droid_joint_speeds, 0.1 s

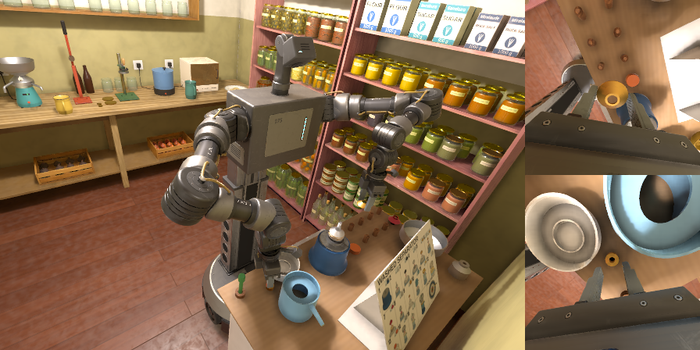R joints 94 43 -121 121 -58 -13 -81, 425 -267 914, 4 9 -99, 90 -43 0, 35. L joints 111 28 -112 127 -70 7 65, 423 189 1050, 0 0 -100, 85 -53 0, 53. Torso joints 814. Base. Camera 817 -680 1685, -64 54 -55, 59 80 11

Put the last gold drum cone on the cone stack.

[0.00, 0.01, 0.00, -0.01, 0.01, 0.00, -0.02, 0.68, 0.05, -0.56, 0.24, -0.40, -0.05, 0.28, 0.22, 0.54, 0.000, 0.000, 0.000, 0.00]
